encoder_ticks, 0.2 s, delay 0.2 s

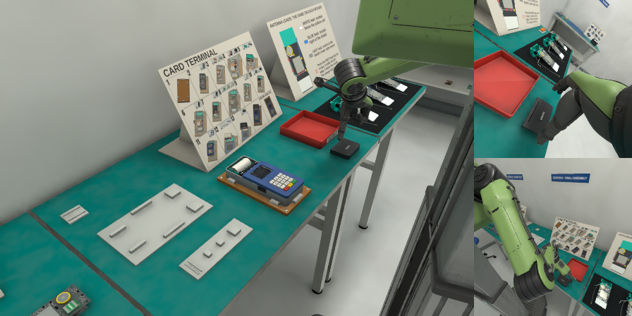R joints -47 40 118 -91 132, 122 -422 901, 0 1 -100, -31 -95 -1, 96, tips 15 -10 124, 23 104 125, 6 105 125, -10 40 66. Torso joints 892. Base. Camera 99 566 1443, 29 -77 -57, -94 -35 0
1518,2498,3386,1016,3554,96,15,-10,124,23,104,125,6,105,125,-10,40,66,892,0,0,2048

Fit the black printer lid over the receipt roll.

1508,2509,3407,1002,3565,96,15,-11,124,23,105,125,6,105,125,-10,40,66,852,0,0,2048
